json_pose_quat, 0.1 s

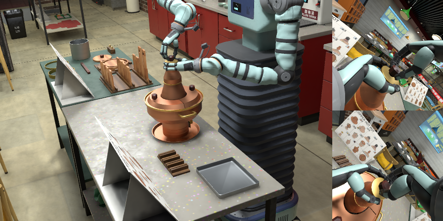R 430 0 1125, -1 1 -100, 99 13 -1, 18, tips 12 24 104, 18 56 105, 3 53 104. L 430 1 1104, 25 -97 -4, -96 -25 9, 52, tips 13 -7 105, 18 -71 105, 4 -72 106. Base. Camera 1073 1561 1687, -32 -84 -44, -92 39 -7
{"right": {"position": [0.430, 0.000, 1.125], "rotation": [0.005, -0.661, -0.750, 0.000], "gripper": 0.018, "thumb": [0.012, 0.024, 0.104], "index": [0.018, 0.056, 0.105], "middle": [0.003, 0.053, 0.104]}, "left": {"position": [0.430, 0.001, 1.104], "rotation": [0.448, 0.589, -0.415, 0.530], "gripper": 0.052, "thumb": [0.013, -0.007, 0.105], "index": [0.018, -0.071, 0.105], "middle": [0.004, -0.072, 0.106]}, "base": [0.000, 0.000, 0.000]}

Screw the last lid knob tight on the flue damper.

{"right": {"position": [0.431, 0.001, 1.125], "rotation": [0.000, -0.727, -0.686, 0.001], "gripper": 0.004, "thumb": [0.013, 0.029, 0.103], "index": [0.018, 0.052, 0.104]}, "left": {"gripper": 0.037, "thumb": [0.014, -0.027, 0.103], "index": [0.017, -0.055, 0.103], "middle": [0.004, -0.065, 0.105]}}
